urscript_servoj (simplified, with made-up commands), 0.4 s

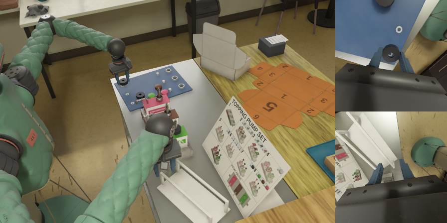R joints 119 61 -108 120 -74 90 -43, 640 -298 202, 0 0 -100, -99 -17 0, 46. L joints 98 87 -98 133 90 -89 -22, 515 445 60, 0 0 -100, -93 -36 0, 45. Torso joints 520. Camera 597 -959 1082, 8 73 -68, 99 -16 -6
right: servoj([2.0839, 1.0658, -1.8846, 2.0998, -1.2980, 1.5682, -0.7430])
right: rq_move(149)
left: servoj([1.7101, 1.5144, -1.7080, 2.3258, 1.5711, -1.5603, -0.3906])
left: rq_move(151)
set_torso([0.520])

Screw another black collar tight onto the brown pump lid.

right: servoj([2.0849, 1.0659, -1.8840, 2.1003, -1.2973, 1.5690, -0.7424])
left: servoj([1.8287, 1.3372, -1.6976, 2.2971, 1.6936, -1.6206, 0.2716])
left: rq_move(158)
